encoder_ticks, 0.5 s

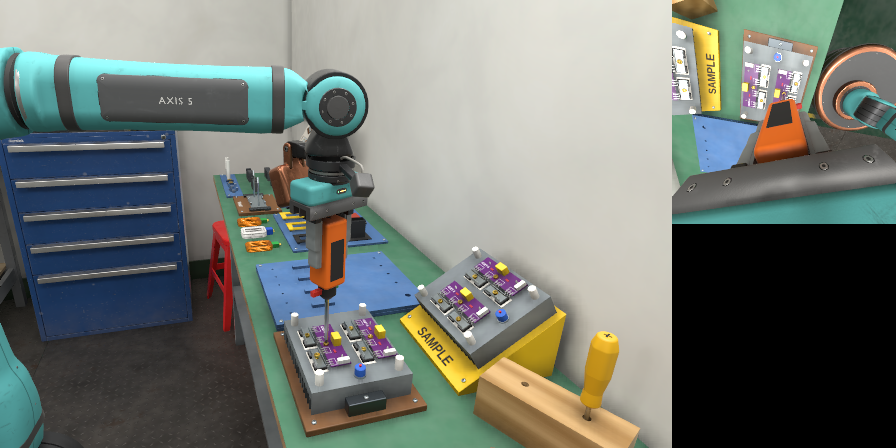R joints 51 -11 102 0 89 -123, 367 -373 204, 0 0 -100, -95 31 0, 42. Base. Camera -185 -689 497, 82 45 -36, 49 -87 3
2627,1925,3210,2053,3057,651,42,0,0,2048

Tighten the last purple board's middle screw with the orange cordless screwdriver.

2626,1924,3218,2050,3049,652,29,0,0,2048
